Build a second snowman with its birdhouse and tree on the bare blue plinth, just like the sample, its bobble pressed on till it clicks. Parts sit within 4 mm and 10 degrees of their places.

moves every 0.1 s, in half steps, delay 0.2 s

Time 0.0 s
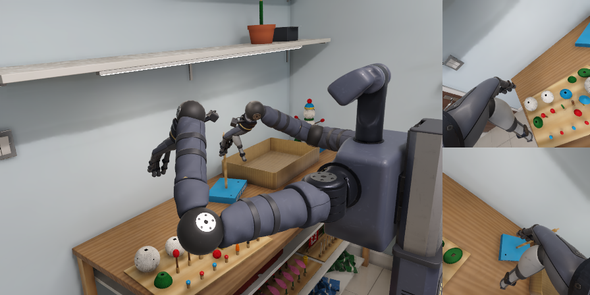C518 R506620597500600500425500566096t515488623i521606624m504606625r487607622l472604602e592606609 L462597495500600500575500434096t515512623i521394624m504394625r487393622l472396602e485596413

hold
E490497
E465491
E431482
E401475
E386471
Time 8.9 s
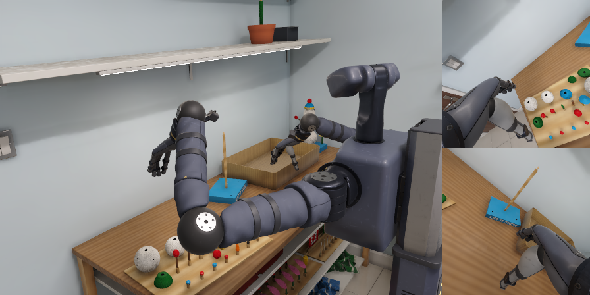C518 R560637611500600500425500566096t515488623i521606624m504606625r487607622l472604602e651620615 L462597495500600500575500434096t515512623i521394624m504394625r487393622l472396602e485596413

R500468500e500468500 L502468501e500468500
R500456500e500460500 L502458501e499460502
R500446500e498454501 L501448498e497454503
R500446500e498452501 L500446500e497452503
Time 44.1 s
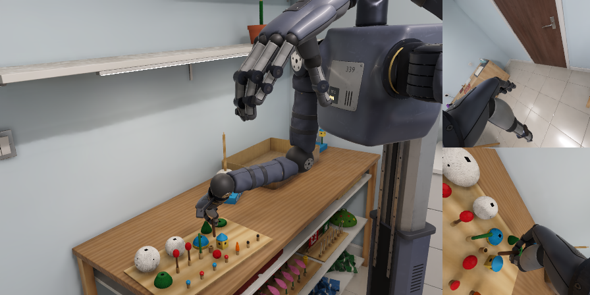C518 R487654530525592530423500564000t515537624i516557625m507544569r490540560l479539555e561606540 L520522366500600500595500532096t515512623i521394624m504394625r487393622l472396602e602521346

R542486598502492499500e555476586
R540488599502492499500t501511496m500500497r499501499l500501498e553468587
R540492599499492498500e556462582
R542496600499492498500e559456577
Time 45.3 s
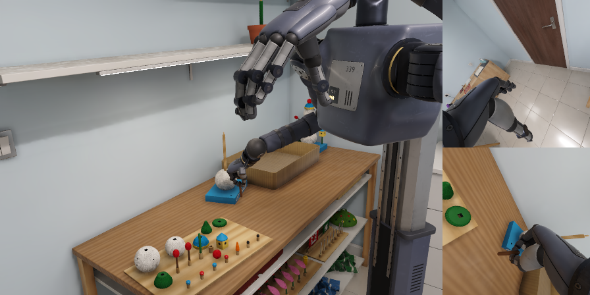C518 R513649595519592534413500548000t515537624i516557625m507545563r490543556l478542551e598579588 L520522366500600500595500532096t515512623i521394624m504394625r487393622l472396602e602521346

R533498603501492502500
R525500605501492502500e524464510
R511502607502490499500e514490498
R498506606502490499500e496504499
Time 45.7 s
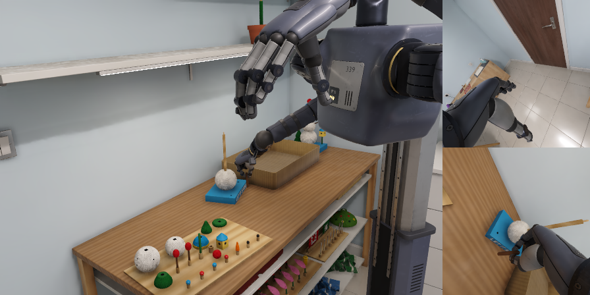C518 R521648617517592535410500543000t515537624i516557625m507545563r490543556l478542551e605565597 L520522366500600500595500532096t515512623i521394624m504394625r487393622l472396602e602521346

R481510603500492500500e468498519
R469512600500492500500
R461512598500492500500
R460514590500492500500
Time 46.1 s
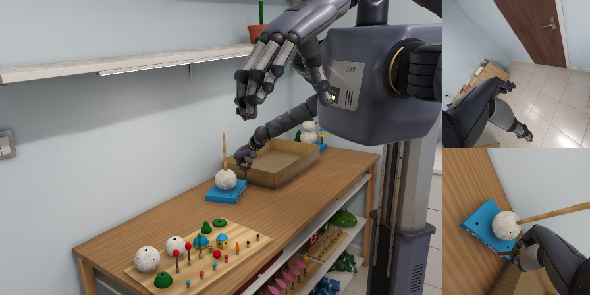C518 R519650640515592536407500537000t515537624i516557625m507545563r490543556l478542551e603563599 L520522366500600500595500533096t515512623i521394624m504394625r487393622l472396602e602520346

R470518564t502511497i501491497
R485524535502498501500
R495518514502498501500
hold
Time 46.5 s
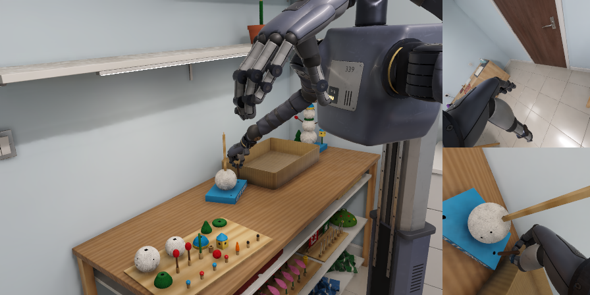C518 R512654656513592537405500532000t515537624i516557625m507545563r490543556l478542551e588559607 L520522366500600500595500532096t515512623i521394624m504394625r487393622l472396602e602521346

hold
hold
hold
hold
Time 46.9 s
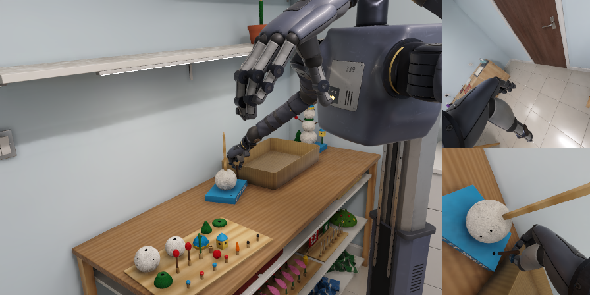C518 R512655657512592538405500532000t515538624i516557625m507545563r490543556l478542551e586561606 L520522366500600500595500533096t515512623i521394624m504394625r487393622l472396602e602521346

hold
hold
R502506499499500502500
R504514499500500506500
R506516498502500508500
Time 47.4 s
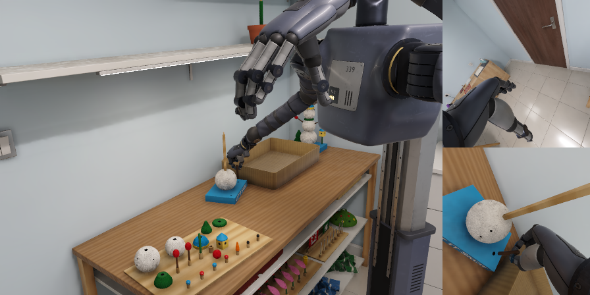C518 R511655657512592538405499532000t515538624i516557625m507545563r490543556l478542551e586561606 L520522366500600500595500532096t515512623i521394624m504394625r487393622l472396602e602521346

R505514496502500508500
R503512497
R500510500
R498510501
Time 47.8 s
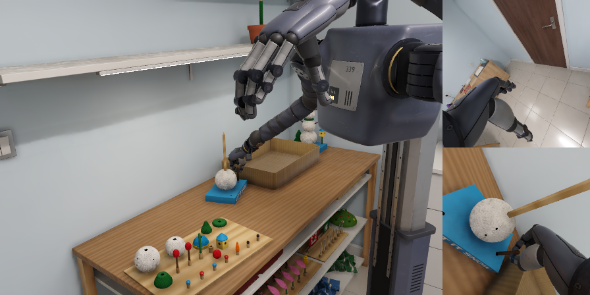C518 R512659657507592538405494532000t515538624i516557625m507545563r490543556l478542551e588566603 L520522366500600500595500532096t515512623i521394624m504394625r487393622l472396602e602521346

R500510500
R502508499
hold
hold
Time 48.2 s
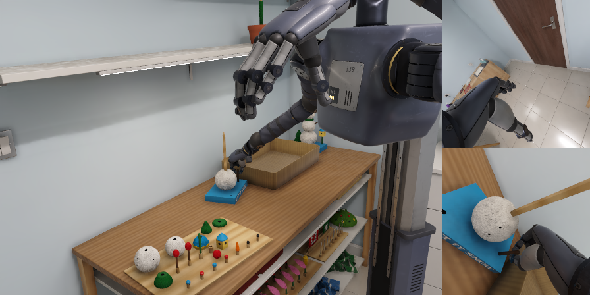C518 R512661657507592538405494532000t515538624i516557625m507545563r490543556l478542551e587568602 L520522366500600500595500532096t515512623i521394624m504394625r487393622l472396602e602521346

hold
R500508500
R500516500
R500518500
R500516500t501508497i501492497
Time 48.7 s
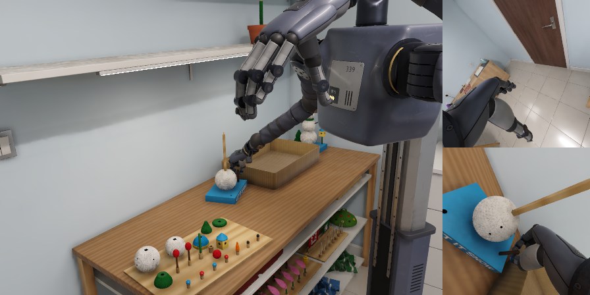C518 R512662657507592538405494532000t515538624i516557625m507545563r490543556l478542551e587569601 L520522366500600500595500532096t515512623i521394624m504394625r487393622l472396602e602521346

R500512500t500503499i500497499
Rt500499500i500501500
R500502500t500498500i500502500
Rt500497500i499503500
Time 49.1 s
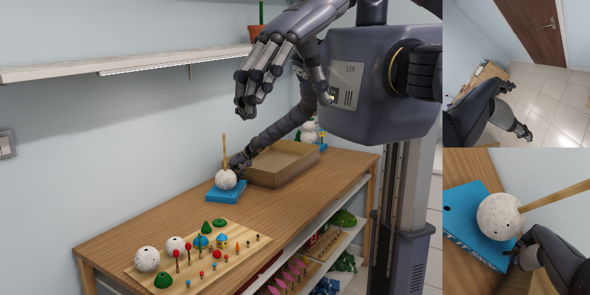C518 R512665657507592538405494532000t515537624i516557625m507545563r490543556l478542551e585571600 L520522366500600500595500532096t515512623i521394624m504394625r487393622l472396602e602521346

Rt500496500i499504500
Rt500495500m500498503r500500503l500498504
Rm500499503r500499504l500499503
Ri500501500m500499507r500498507l501498506
